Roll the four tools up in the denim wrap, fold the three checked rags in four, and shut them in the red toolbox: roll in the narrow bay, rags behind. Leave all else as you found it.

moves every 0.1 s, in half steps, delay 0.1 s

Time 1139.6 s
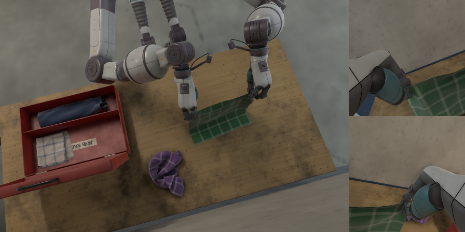C573 R515750333521593469487471405000t522551653i531564655m506558653e409769391 L574751352494594467465529589000t521450653i530436655m505443652e613773477

R488536543497500501500 L489536544498500499500
R488540543 L487538544
R488538543502500501500 L488538543502500501500
R489538544504500501500e483522510 L488538543503500502500
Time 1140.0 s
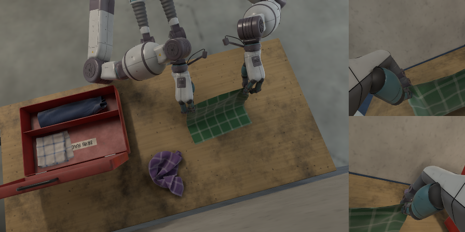C573 R512758342521592467487469406000t522551653i531564655m506558653e405776394 L571759361495594466465530589000t521450653i530436655m505443652e616778486

R488538543507500500500e483520510 L490538542506500502500
R488538543507500500500e485522511 L490536542508500503500
R488536543507500500500 L488536543508500503500
R488538543507500500500 L488538543508500503500
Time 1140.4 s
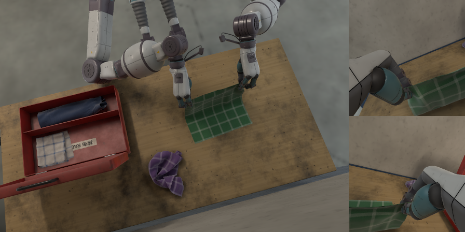C573 R510765351521593470487473405000t522551653i531564655m506558653e401781396 L569766370494595469465527589000t521450653i530436655m505443652e618782493

R489536541507500500500 L490538542506500502500
R491534538 L490534539506502502500e511504534
R492528533504500501500 L492530533e510502531
R493528524 L492522522504500501500e508502520
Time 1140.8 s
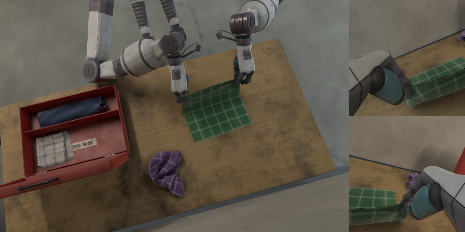C573 R507772360522594474487476404000t522552653i531564655m506558653e399786399 L567774378492596472464523591000t521450653i530436655m505443652e620784500

R491528513 L490516510
R495502494501500498500 L497496486500500500500
hold
L499494487
